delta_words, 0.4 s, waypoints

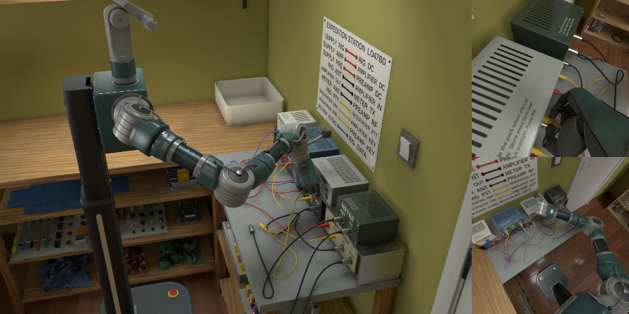R 255 905 1313, 24 88 41, 17 38 -91, 0, tips 16 36 105, 19 57 108, 6 45 63, -10 44 56, -22 42 51. Base. Camera 1031, -1 51 86, 100 1 0

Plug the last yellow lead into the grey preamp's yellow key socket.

R right 0 tipaway 0 open 4t501497500i499503500m500500500r500500499l500500500 B500500500
